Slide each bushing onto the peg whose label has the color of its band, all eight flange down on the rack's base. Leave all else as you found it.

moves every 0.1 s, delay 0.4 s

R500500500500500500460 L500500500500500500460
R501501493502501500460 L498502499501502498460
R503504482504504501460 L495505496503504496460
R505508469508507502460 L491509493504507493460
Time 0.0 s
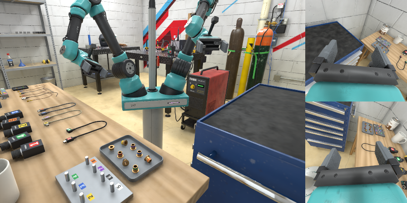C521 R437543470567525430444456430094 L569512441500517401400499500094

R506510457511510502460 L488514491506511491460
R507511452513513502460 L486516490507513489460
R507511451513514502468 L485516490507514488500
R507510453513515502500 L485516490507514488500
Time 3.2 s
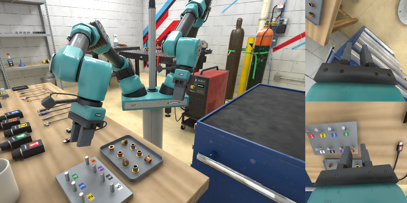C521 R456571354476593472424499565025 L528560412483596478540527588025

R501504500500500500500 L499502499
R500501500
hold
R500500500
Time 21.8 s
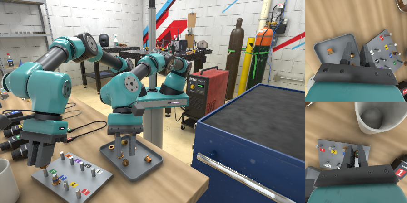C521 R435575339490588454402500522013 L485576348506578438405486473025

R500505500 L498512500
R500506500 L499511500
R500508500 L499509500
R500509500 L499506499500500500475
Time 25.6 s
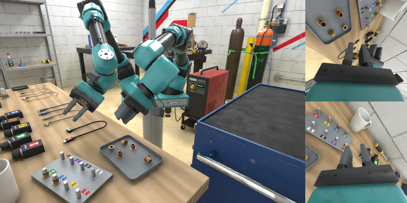C521 R444556374465541416428430496025 L475560376427566481443426464019

R524495513495482502500
R524495514496482501500
R524496514496482501500
R525495514496482500500
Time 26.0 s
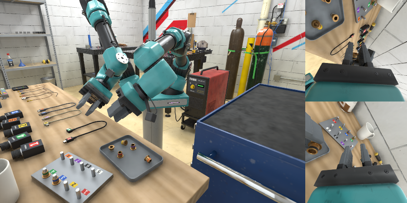C521 R454554380485532406436425484025 L471559377421560485449423461019

R525496514497481500500
R525496514498481499500
R523498510499485499500
R519501504499490499500
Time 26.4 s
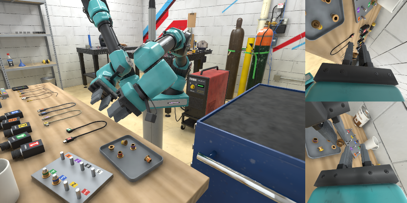C521 R465552386511526404442423473025 L471559377421560485449423461019

R513503499500495500500
R505503496500498500500
R501502495
hold
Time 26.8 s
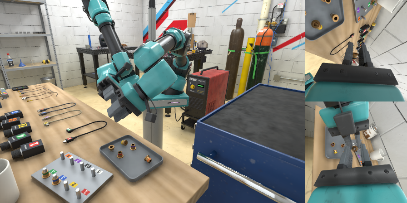C521 R474551390530524408448423463025 L471559377421560485449423461019

R500501499
hold
hold
hold
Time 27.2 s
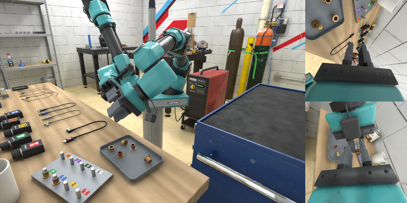C521 R476552389533524409449423461025 L471559377421560485449423461019

R499502495501501500500
R498505491501502501500
R498506490
R499504492
R499503494
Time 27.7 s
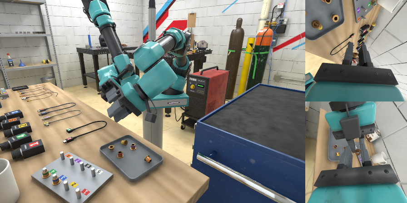C521 R476552389533524409449423461025 L471559377421560485449423461019

R500502496
hold
hold
R499500500500500500475
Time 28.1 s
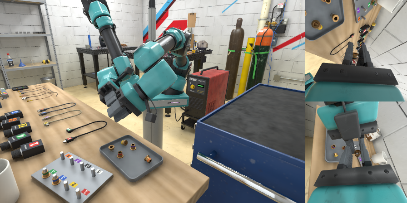C521 R475554385532525408449423461025 L471559377421560485449423461019

hold
hold
hold
R500500500
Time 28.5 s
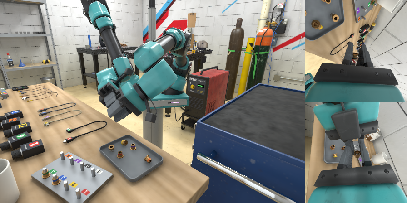C521 R475555384532525408449423461024 L471559377421560485449423461019

hold
hold
L500500500500500500512
hold
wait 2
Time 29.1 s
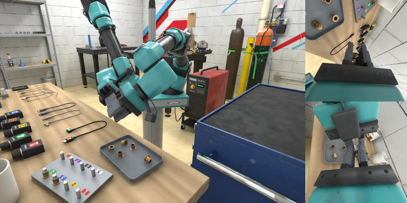C521 R475555384532525408449423461013 L471559377421560485449423461019

R499500499501501499500 L503501497
R497500497502503498500 L509502490499499498500
R494501493505506496500 L518502486497496494494
R492503488508509494500 L526500489496494489500
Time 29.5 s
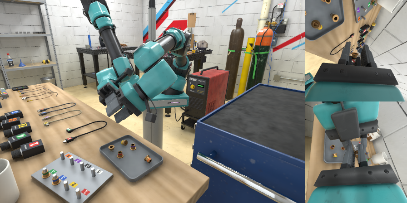C521 R475555384531525408449423461013 L471559377421560485449423461031

R492505485510512493500 L531498494495492485500
R492506483510513493500 L534497498495491483500
R493505484510513492500 L534495501495492483500
R493506484511513492500 L535495501494492483500
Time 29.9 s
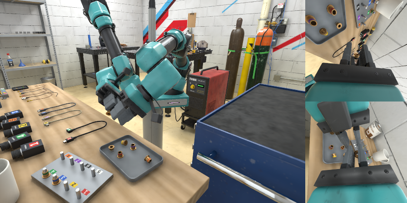C521 R473555381525530408442429461013 L478560372428566479445427461025

R493506485511512492500 L534495502494491484500
R492506485510512492500 L533496502495491484500
R493506486509512492500 L532496502495492485500
R494506486509511493500 L532496502495492485500
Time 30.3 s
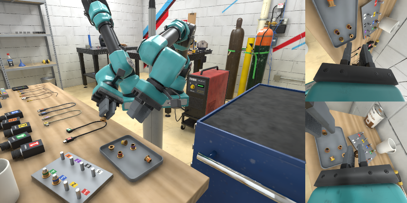C521 R469558374512542410427442464013 L493558372449579466433438459025

R494505487509510493500 L531494502495492485500
R493506486509511492500 L531495502495493485500
R494506486509511492500 L531495502495493485500
R493506486510512492500 L533494502495492485500
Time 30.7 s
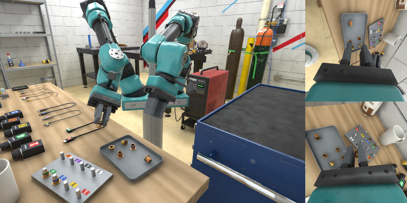C521 R467561368501554416415456471013 L507556372472585454426451454025

R493506486510512492500 L533494503495491485500
R493506485510512491500 L535494502495491484500
R493506485510512491500 L535494502494492484500
R493507485510513492500 L536493502494492484500
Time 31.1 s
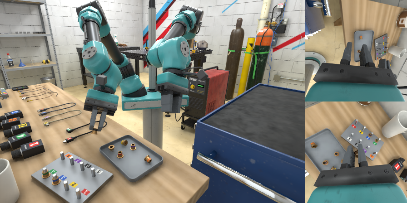C521 R464563362494565425407469481013 L521554373497584447422464448025

R494506486510513492500 L535492503495491484500
R493507486510513492500 L534493502495491484500
R494506486510513492500 L533493503495492484500
R495508486510513492500 L527494502496493487500
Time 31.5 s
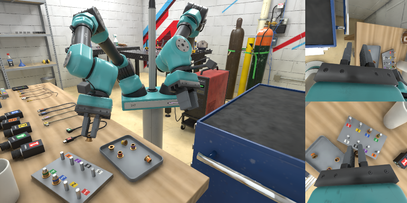C521 R461566355490577437401484495013 L536551374524577441423478440025

R495508487510512492500 L520495502497495491500
R495510488507509494500 L511498501498497495500
R496511491504505496500 L504499500499499498500
R498510494
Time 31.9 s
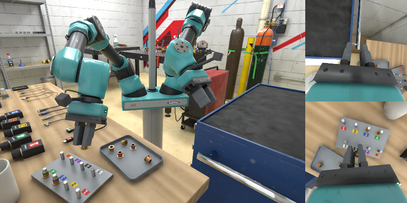C521 R459568349489587452401495513013 L550548375547565441427491432025

R499507497
R501505500
R500503500
R500501500
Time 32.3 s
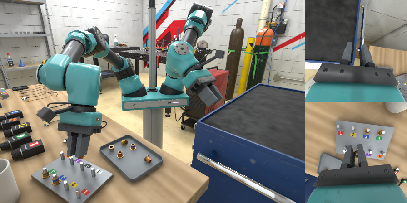C521 R457572345491591460402500522013 L553547375551562441428493431025

hold
hold
hold
R500503500501500500500
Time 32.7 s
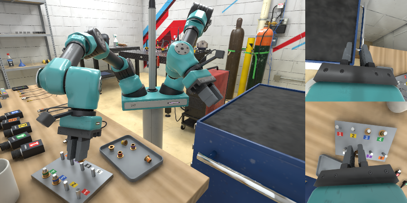C521 R457574345491591460402500522013 L553547375551562441428493431025

R500505500
R500505500
R500504500
R500505500
R500506500
R500508500
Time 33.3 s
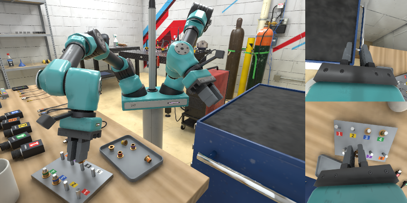C521 R457576345491592461402500522013 L553547375551562441428493431025

R500510500
R500510500
R500510501
R500507501
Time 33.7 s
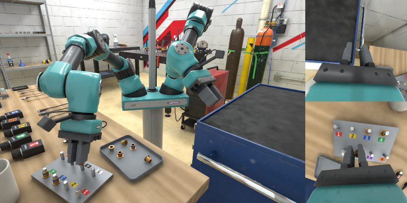C521 R457578345491592461402500522013 L553547375551562441428493431025

R500505501
hold
R500501501501500500500
hold
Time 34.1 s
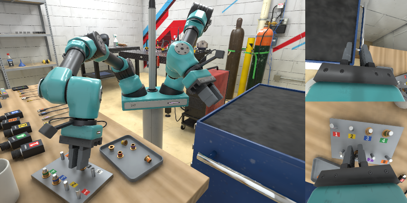C521 R457582345491591461402500522013 L553547375551562441428493431025

hold
R500501500500500500512
hold
hold
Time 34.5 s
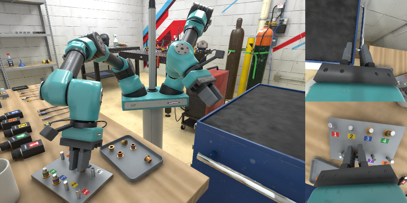C521 R457583345491592461402500522013 L553547375551562441428493431025

hold
R500494501
R501486501
R507479506501499500500
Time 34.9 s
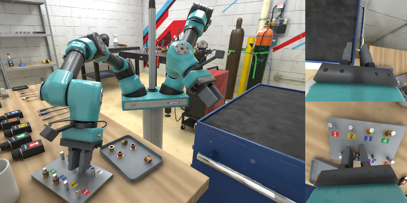C521 R457583345491592461402500522025 L553547375551562441428493431025

R518478514501498500500
R529483522501497500500
R535494528501496500500
R538501530502495499500
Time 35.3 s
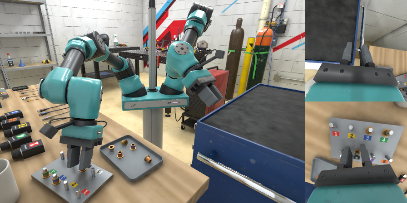C521 R457579345491592461402500522025 L553547375551562441428493431025

R538502530502495499500
R538503530502496499500
R536504530502496500500
R530508525501497500500
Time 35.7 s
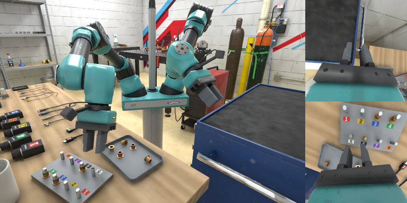C521 R470574356493592462401499517025 L553547375551562441428493431025

R521512516501498499500
R510513508
R504510503
R501506501500500500500
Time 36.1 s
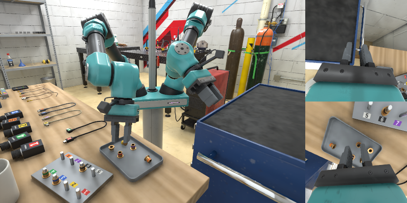C521 R486575369496593464401500510025 L553547375551562441428493431025

hold
R500501500
hold
hold
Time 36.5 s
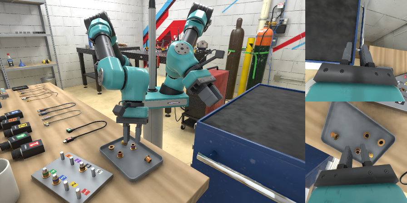C521 R490580372497593464400500509025 L553547375551562441428493431025

R499504499
R498508499
R499510500
R500509500
R500507500
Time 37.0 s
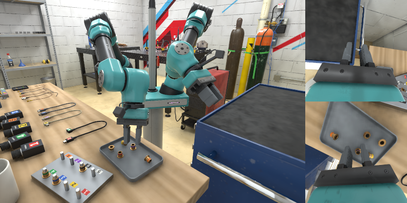C521 R490581372497593464400500509025 L553547375551562441428493431025

R500505500500500501500
hold
hold
hold
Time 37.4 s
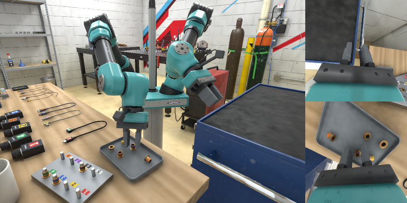C521 R489585372497593464400500509025 L553547375551562441428493431025

R500500500500500500475
hold
hold
hold
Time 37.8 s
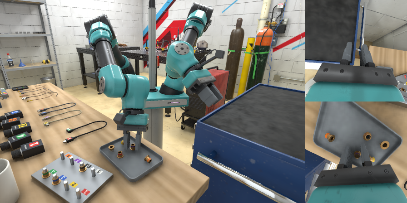C521 R490586372496593464400499509025 L553547375551562441428493431025

hold
hold
hold
hold
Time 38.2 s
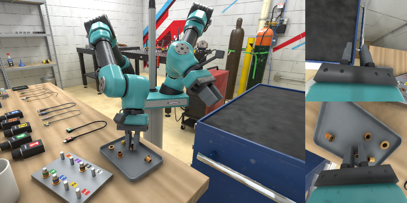C521 R490586372496593464400499509013 L553547375551562441428493431025

R499489500 L492504497
R495479498 L483509494
R483474491500502500500 L472514490
R470477485500503500500 L464518486
R459483480500504500500 L458520484
R454491478500504500500 L457521484
R453496477500504500500 L458521484
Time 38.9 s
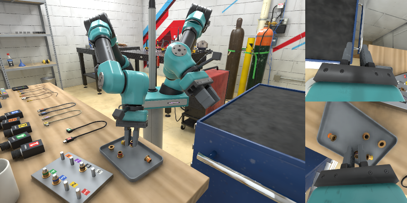C521 R488580371496593464400499509013 L548549374551562441428493431025

R453495477500504500500 L458521485
R454496477500504500500 L458521484
R456497479499504500500 L458521484
R466503483499503500500 L459521485
